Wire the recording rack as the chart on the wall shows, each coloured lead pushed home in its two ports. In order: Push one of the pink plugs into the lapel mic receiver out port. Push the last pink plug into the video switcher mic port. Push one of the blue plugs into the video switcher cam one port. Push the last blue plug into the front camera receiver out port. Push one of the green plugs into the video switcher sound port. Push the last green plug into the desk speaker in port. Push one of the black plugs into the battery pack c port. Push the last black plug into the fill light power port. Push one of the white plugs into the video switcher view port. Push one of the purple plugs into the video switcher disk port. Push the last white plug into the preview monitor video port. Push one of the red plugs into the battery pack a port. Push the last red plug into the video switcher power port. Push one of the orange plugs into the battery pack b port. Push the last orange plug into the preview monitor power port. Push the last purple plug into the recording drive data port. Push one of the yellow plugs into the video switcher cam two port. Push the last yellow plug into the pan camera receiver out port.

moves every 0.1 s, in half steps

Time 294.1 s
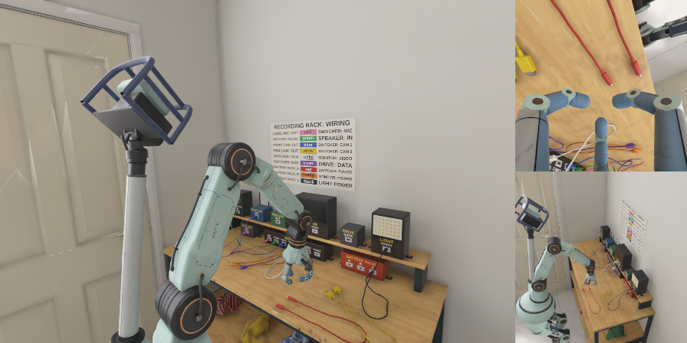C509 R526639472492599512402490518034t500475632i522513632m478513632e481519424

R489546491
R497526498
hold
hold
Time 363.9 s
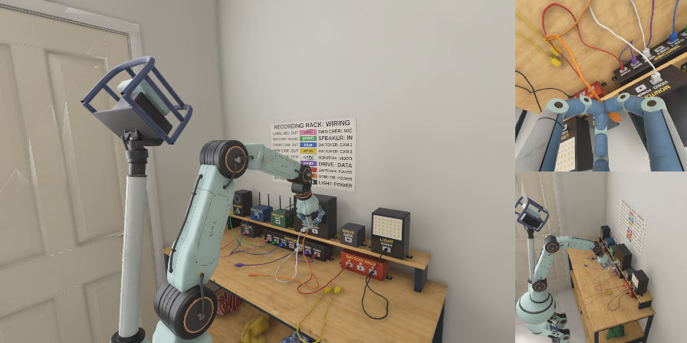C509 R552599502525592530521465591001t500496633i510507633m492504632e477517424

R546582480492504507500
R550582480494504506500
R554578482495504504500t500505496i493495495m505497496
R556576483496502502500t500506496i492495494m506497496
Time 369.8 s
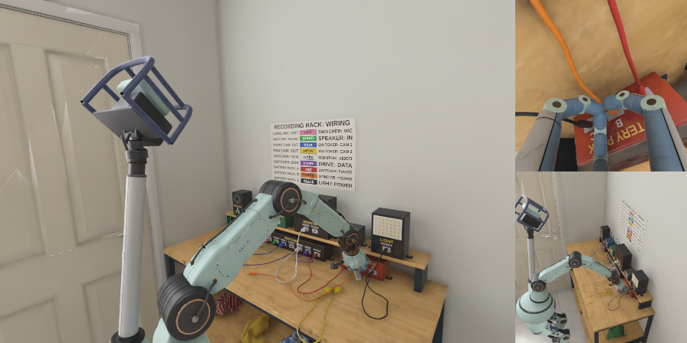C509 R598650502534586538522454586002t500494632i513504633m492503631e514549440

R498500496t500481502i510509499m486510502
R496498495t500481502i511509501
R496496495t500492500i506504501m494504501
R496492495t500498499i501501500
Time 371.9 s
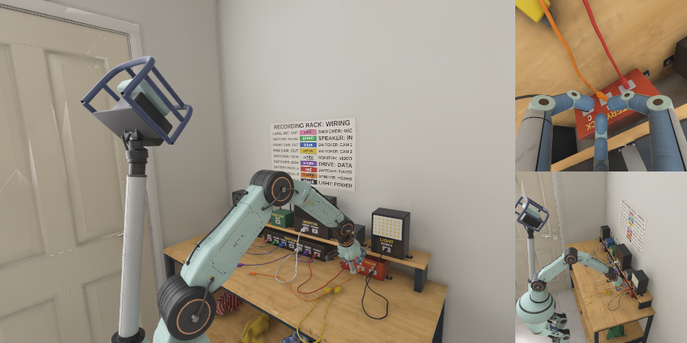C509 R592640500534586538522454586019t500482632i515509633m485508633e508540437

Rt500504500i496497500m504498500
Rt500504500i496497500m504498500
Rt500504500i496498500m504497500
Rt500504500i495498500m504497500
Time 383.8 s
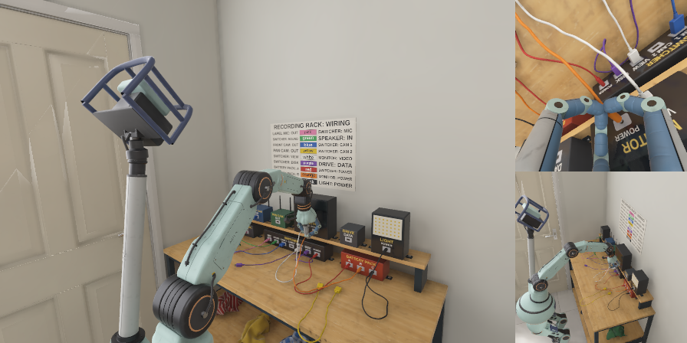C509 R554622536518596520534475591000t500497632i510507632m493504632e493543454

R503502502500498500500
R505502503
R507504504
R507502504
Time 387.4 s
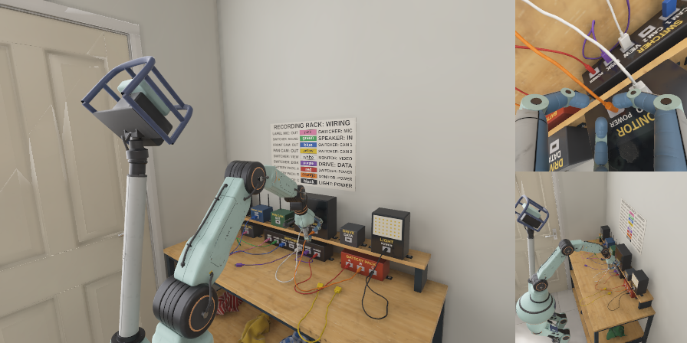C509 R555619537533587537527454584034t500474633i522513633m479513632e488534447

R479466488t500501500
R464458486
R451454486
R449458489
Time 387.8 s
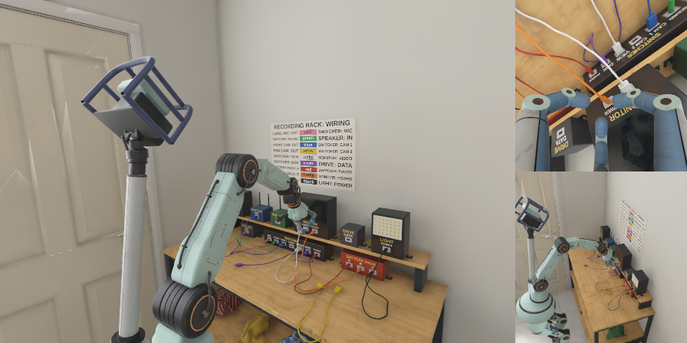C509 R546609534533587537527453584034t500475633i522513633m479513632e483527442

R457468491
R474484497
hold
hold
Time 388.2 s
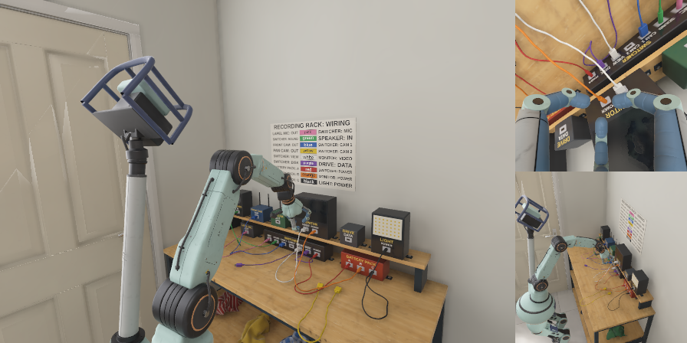C509 R542606533533587537527454584034t500475633i522513633m479513632e479524439

hold
R461510487497486501500
R423522477495468501500
R408528475491446504500
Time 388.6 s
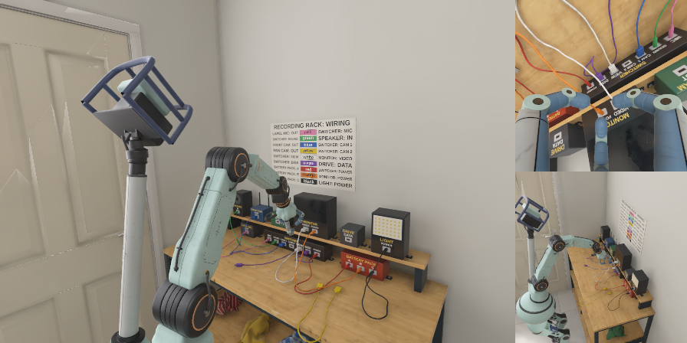C509 R530610530526588540513456589034t500475633i522513633m479513632e477522436

R408530480486426504500
R417530492485416503500
R420530503481412501500
R423530514483412497500
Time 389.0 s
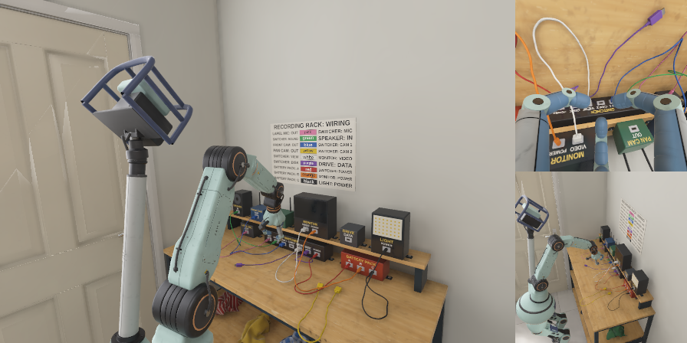C509 R511616529501593536457468584034t500475633i522513633m479513632e475521435

R428530521484414496500
R432530526485414494500
R433532529487414490500
R431534528488414489500
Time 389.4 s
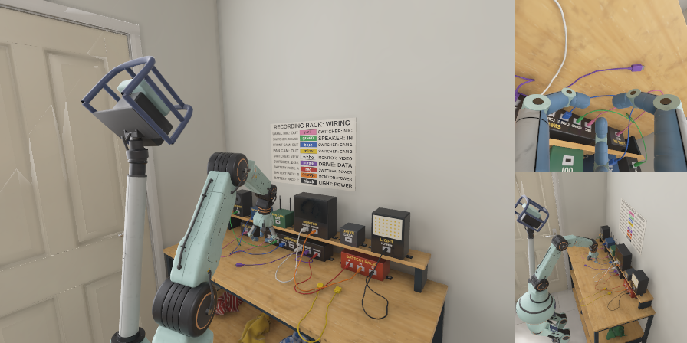C509 R496623535488597522411480542034t500475633i522513633m479513632e476527445

R429536524491414488500
R425542519495416485500
R420548515496418484500
R423556509499430486500
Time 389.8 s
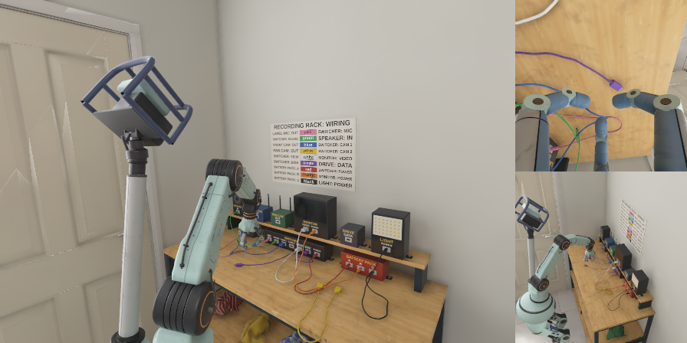C509 R479633538490599509402492482034t500475633i522513633m479513632e471533455

R433564505501442489500
R455562502501466494500
R478550502
R493530501
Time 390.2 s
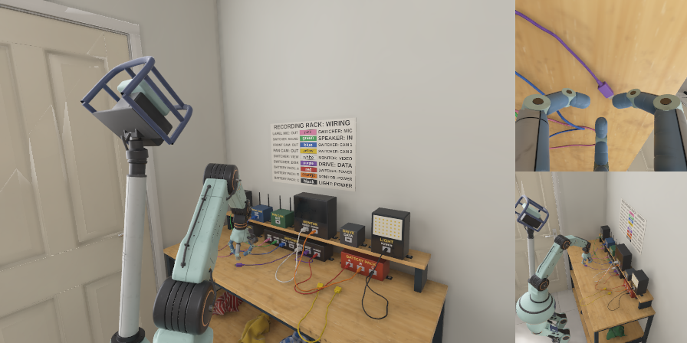C509 R471646539492599508408496462034t500475633i522513633m479513632e467537460

hold
hold
hold
hold
R511512501500498500500
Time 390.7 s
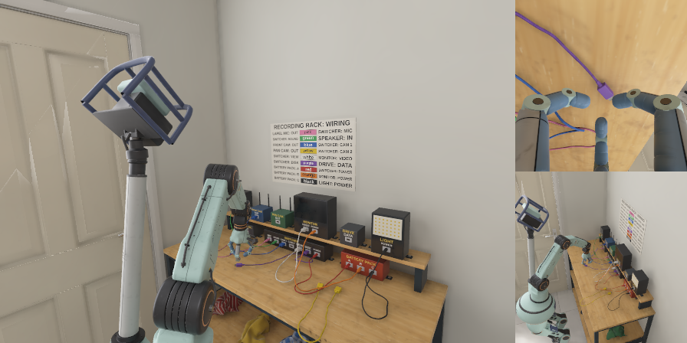C509 R471646539492599508408496462034t500475633i522513633m479513632e467537461

R521524503
R521530503500498500500
R513532501
R506530501
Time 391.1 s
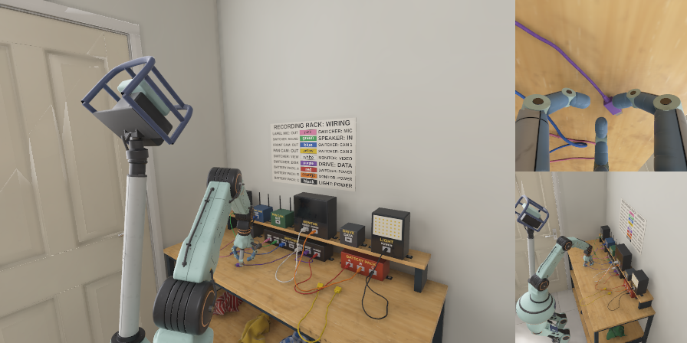C509 R475653539492599508408495460034t500475633i522513633m479513632e469540464

R502526501
R500520500
R500516500
R500508500
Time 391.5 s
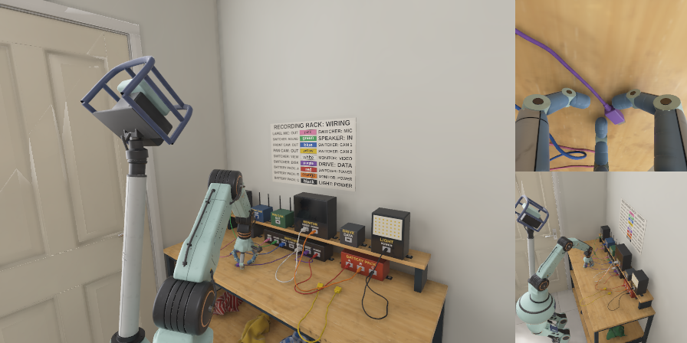C509 R475656539492599508408496460033t500475632i521513632m479513632e470543465

R500506500
Ri501500501
hold
Rt500504500i497497501m504497500
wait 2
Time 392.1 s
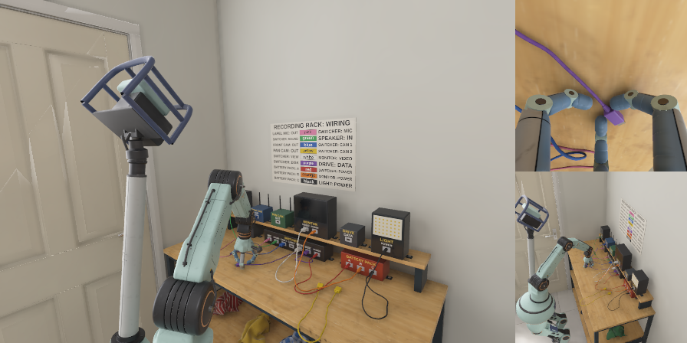C509 R475657539492599508408496460026t500479632i518511631m482510632e470543465

Rt500503501i497498501m504498500
Ri497498501m504498500
Rt500503501i497498501m504498500
Rt500503501i501500501m501500500
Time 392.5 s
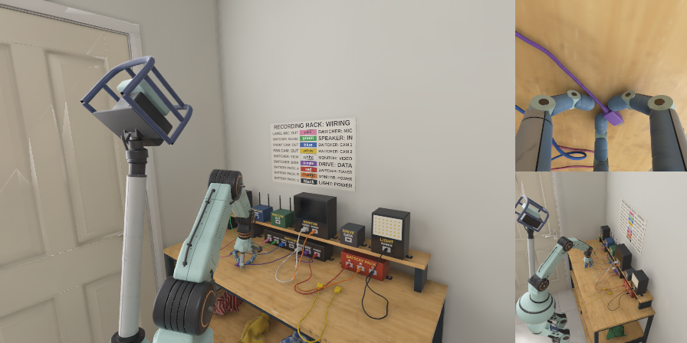C509 R475656539492599508408496460020t500482632i516509632m485509633e470543465

Rt500504501m500501500
Rt500504500
Rt500504500
Rt500504500
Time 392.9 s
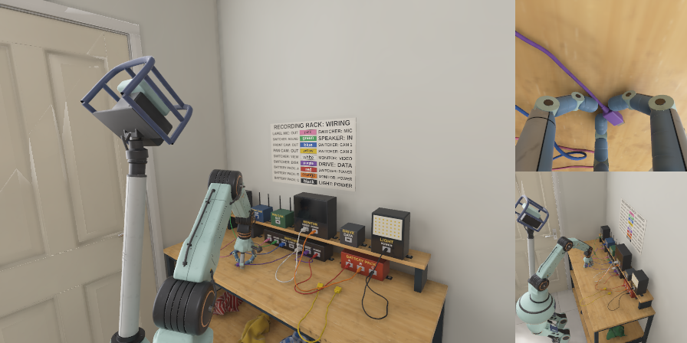C509 R475657539492599508408496460018t500487632i517510632m484509633e470543465

hold
Rt500504500
Rt500504500
hold
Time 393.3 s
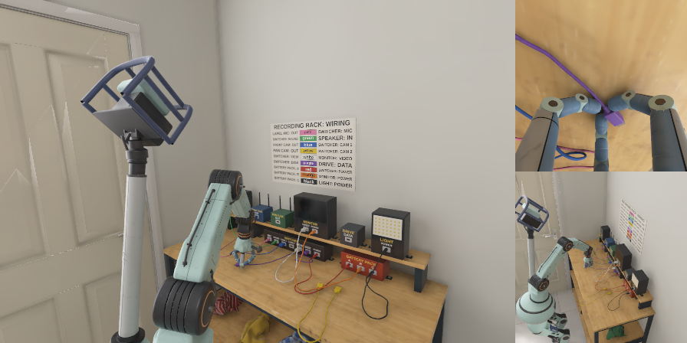C509 R475657539492599508408496460014t500492632i516509631m484510633e470543465

Rt500504500
Rt500504501
Rt500504501
Rt500504500
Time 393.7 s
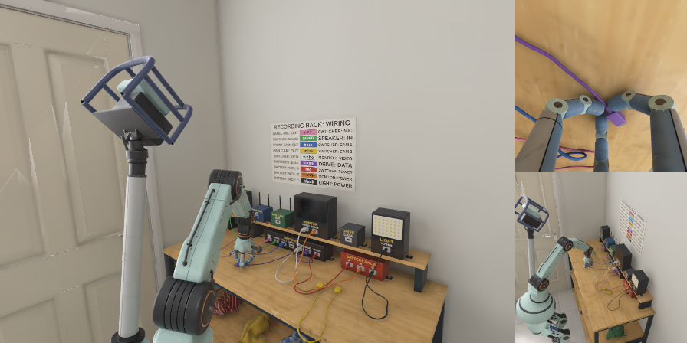C509 R475657539492599508408496460011t500496632i516510631m484510633e470543465

Rt500501500i499500501m502498499
Rt500503497i495497498m507495496
Rt500506495i491495495m511493493
R500502500t500507494i490494494m510494493
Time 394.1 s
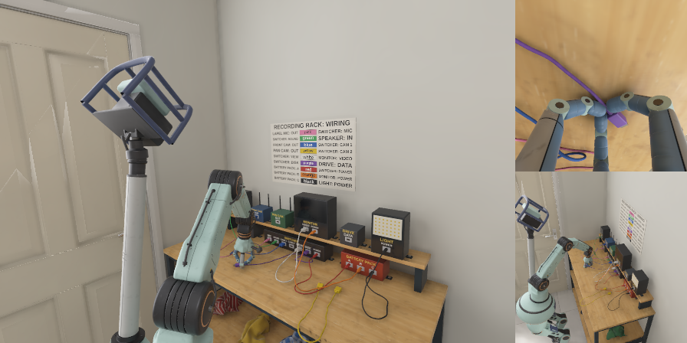C509 R475657539492599508408496460003t500499631i514509630m490506630e470543465

R500488500
R500472500t500505497i493495497m505497497
R500456500t500504498i495496498m503498498
R500452500
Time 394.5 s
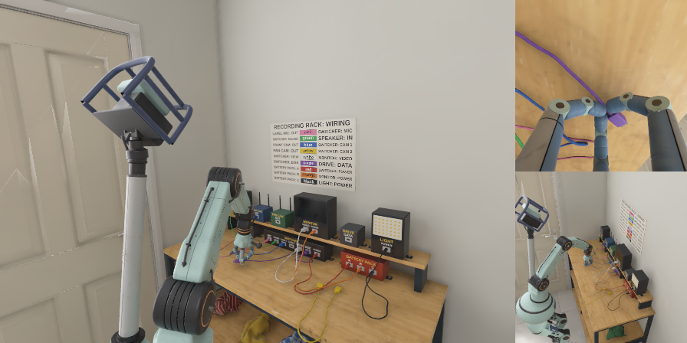C509 R475650539492599508408496460003t500499631i513509631m490505630e469540463

R499466502m504498498
Rt500505497
hold
hold
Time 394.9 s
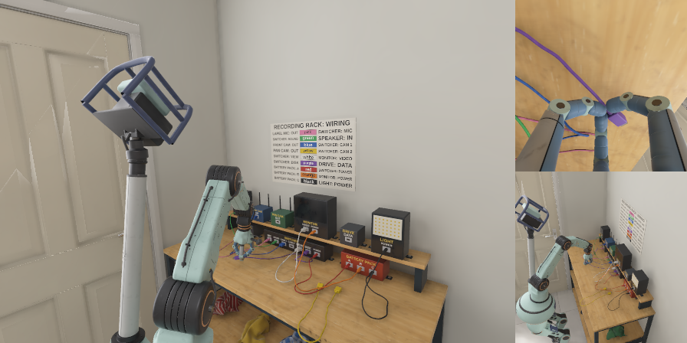C509 R475647539492599508408496460003t500499632i513509631m490506630e469538462

R490486481499508502500t500507495i491494494m508495495
R482470460498518503500t500508494i489493493m509495494
R473458446495524504500
R467454437495528504500t500509494m509495493
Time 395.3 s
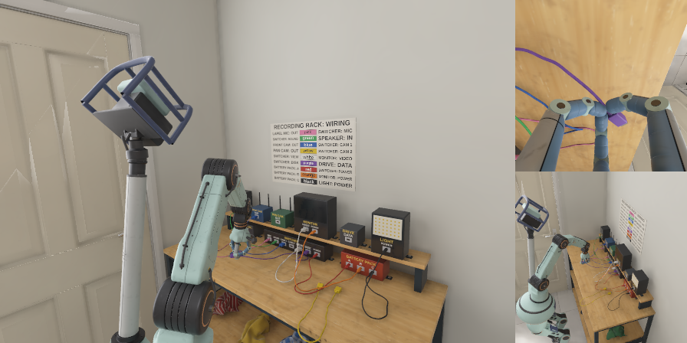C509 R470640530491599507404493474001t500500631i512509631m491506630e468532455

R465450432495530504500t500509493i489492492m510494492
R469448429494530506500t500510492i487491491m512493491
R476448429494530506500t500511491i486490489m513492489
R487448426494532506500t500512490i485490488m514491488
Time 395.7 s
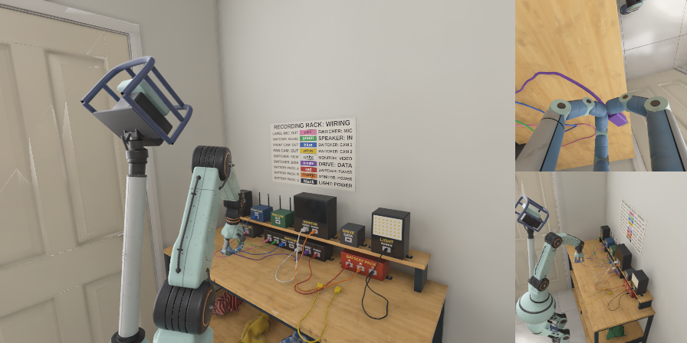C509 R464629515489599507401489497001t500500631i512509631m491506630e465521440

R506450425497536505500
R523454428498540503500
R540458430499546502500
R553464436499548502500
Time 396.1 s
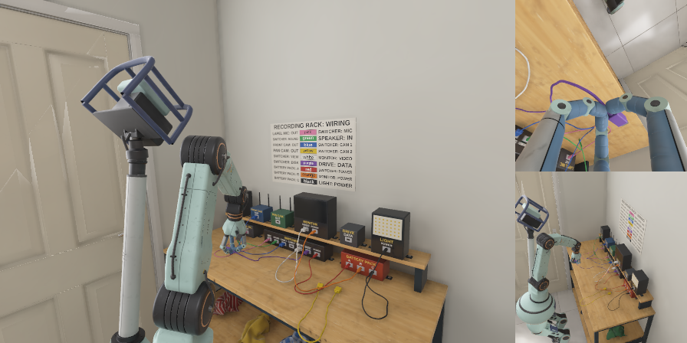C509 R470619499489599511405487529001t500500631i511509631m491506630e464513421

R561466441501548503500
R565468443501550503500
R564470444499548502500
R567470446500548500500
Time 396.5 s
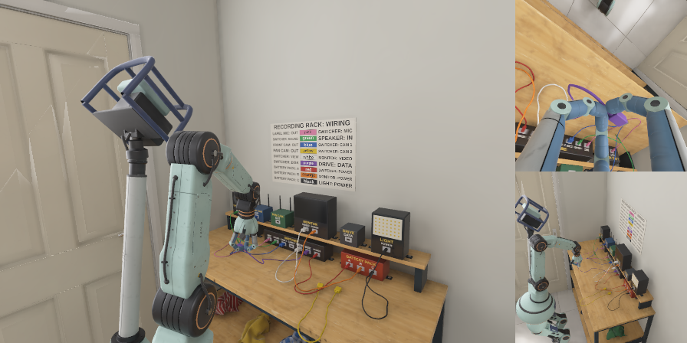C509 R484612487492598516423484561001t500500631i511509631m491506630e461510407

R573472452500548500500
R578476459500548500500
R585480472500544500500
R589486481500540500500
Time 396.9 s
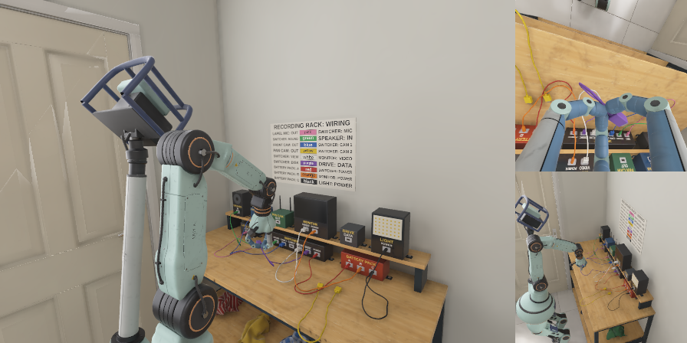C509 R501607479497598519448482584001t500500631i511509631m491506630e457509402

R593490491499536497500
R593492498499536497500
R593496502501536498500
R594496505501538498500
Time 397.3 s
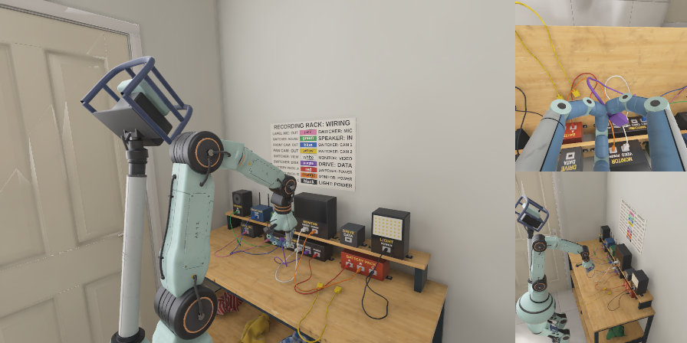C509 R522605478503598520473482595001t500500631i512509631m491506630e462510408

R591498506501538498500
R592500509501536498500
R591504515501536498500
R589512521501536498500
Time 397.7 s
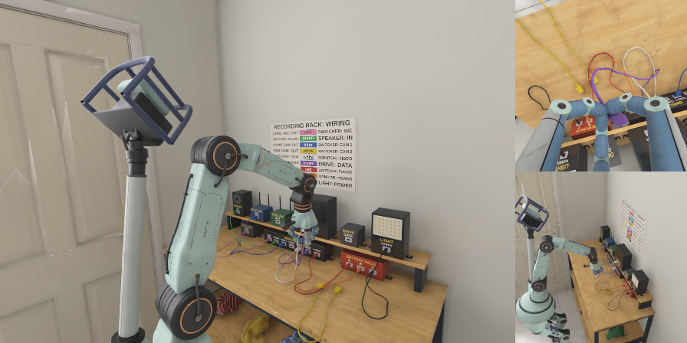C509 R542606480508598519500481598001t500500631i511508631m491506630e472513416

R586520526501530498500i485490489
R582524533499524497500
R578530540499524497500
R571536545499524497500
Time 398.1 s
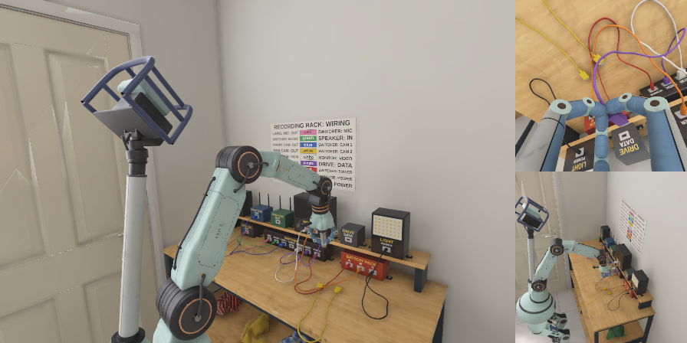C509 R560612488512598516520482596001t500500631i511508631m491506630e485521426

R567536547498522496500
R568536550498522496500
R565534551499518497500
R557528549501512498500
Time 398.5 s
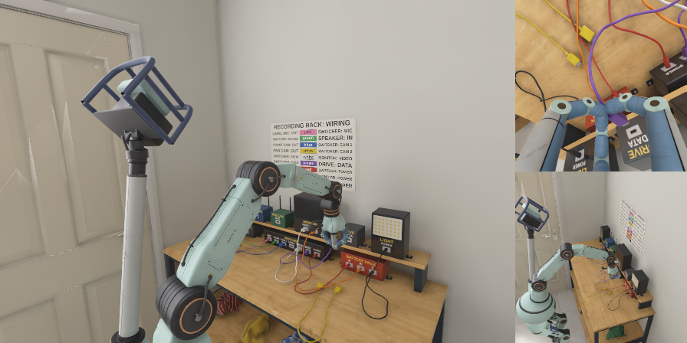C509 R574619498515598512534484593001t500500631i511508631m491506630e498533437

R546520545
R535512536
R519506520t500510492i487491490m512492490
Rt500508494i490493493m509494493
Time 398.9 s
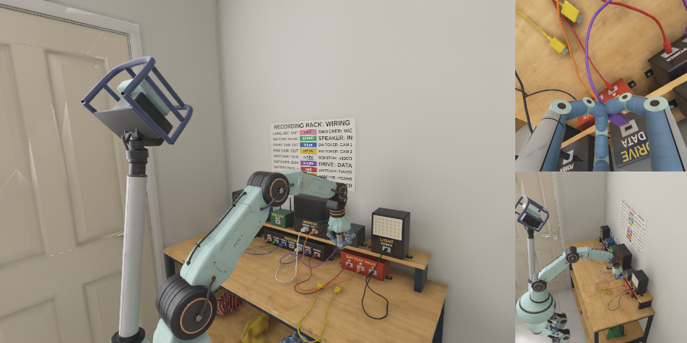C509 R581621504515598512535483592001t500500631i511508631m491506631e505542443

hold
hold
R507502508498506496500m510494493
R512502516495512493500
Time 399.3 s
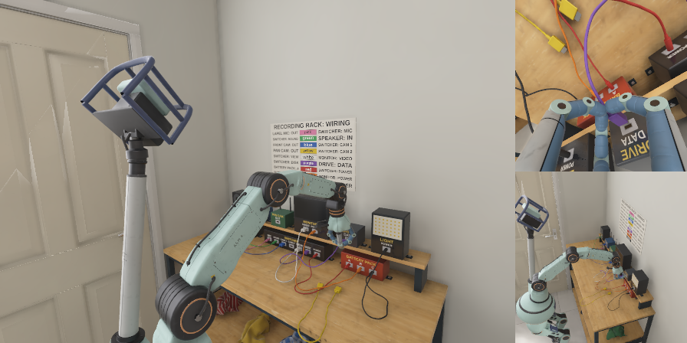C509 R582622505518598511538483591001t500500632i512508631m491506631e505543443

R512504516493512492500
R509502512494510494500t500509493
R506500506498506496500
hold
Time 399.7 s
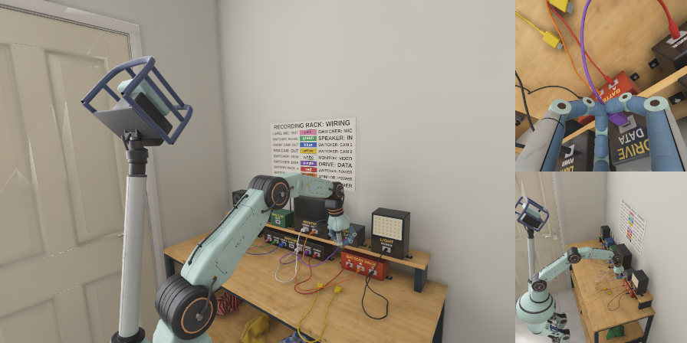C509 R584622507522597506542485589001t500500632i512508631m491506631e506546447

hold
hold
R501502503498500499500
R502504504
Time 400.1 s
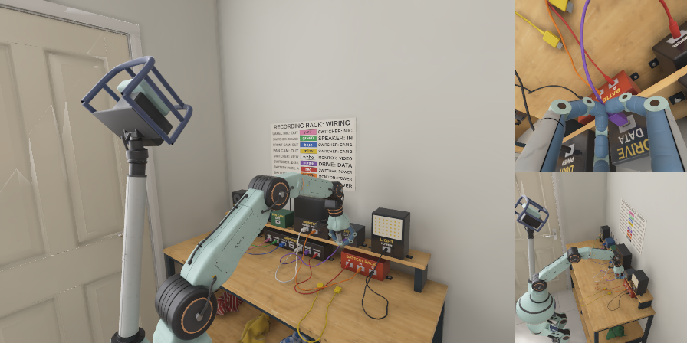C509 R584622507522597506542485589001t500500632i512508631m491506631e506546447

R505504503497500501500
R508504502
R508504502
R505500503
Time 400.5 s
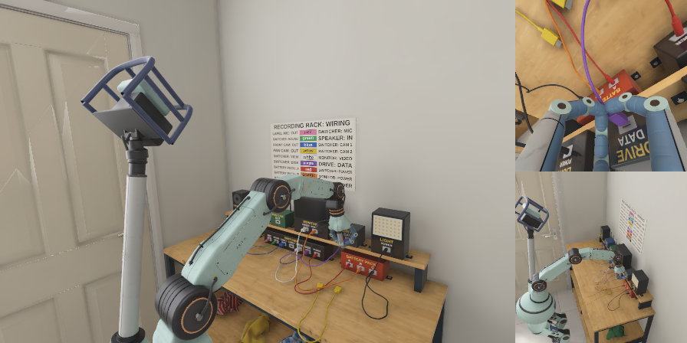C509 R585623508522597505543486589001t500500632i512508631m491506631e507549448

R502498504t500510493i488492492m511493492
R503500506501500498500t500511491i487491490m512492490
R501498505506500494500t500512490i485490488m514491488
R500496504511500488500t500513489i484490487m515491487
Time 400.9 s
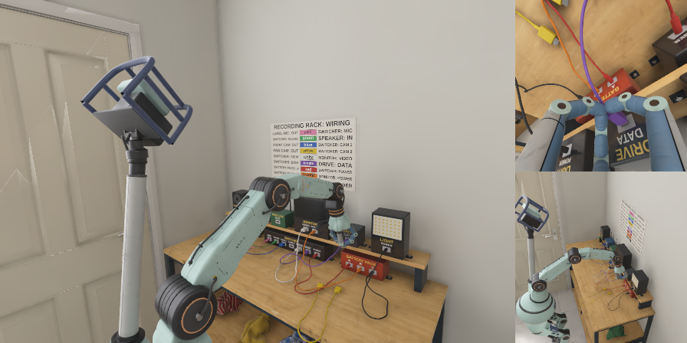C509 R585623508525597507542482589000t500500632i512507631m491505631e506548447

R501496503515500486500
R504496505514500487500
R505496507513500489500
R505498507513500489500
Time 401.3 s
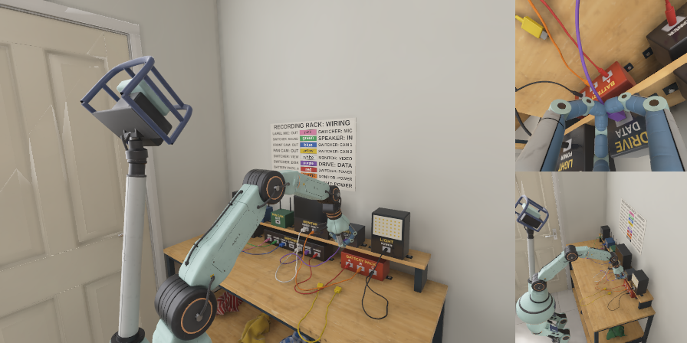C509 R585622509534593517540470587000t500500632i512507631m491505631e502541444

R505498507508500493500
hold
hold
hold
R507496508
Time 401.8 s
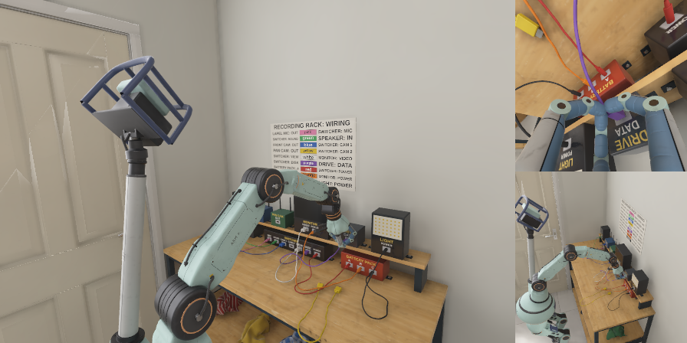C509 R586622509535592519539467586000t500499632i512507631m491505631e501539443

R510496510
R513498514
R513498514
R511500513
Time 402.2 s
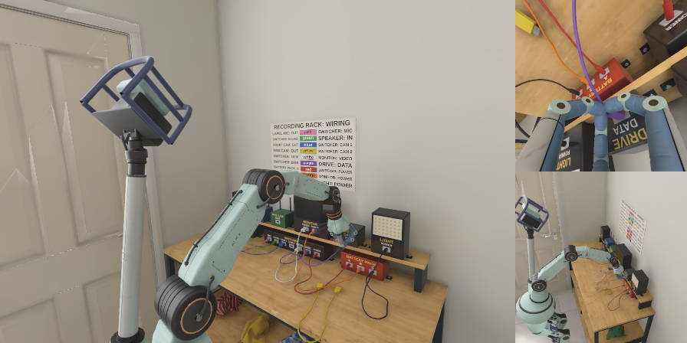C509 R587622510535592519539468586000t500499632i512506631m491505631e502540443

hold
hold
R503498506
R497498501t500506494i490495492m508496492
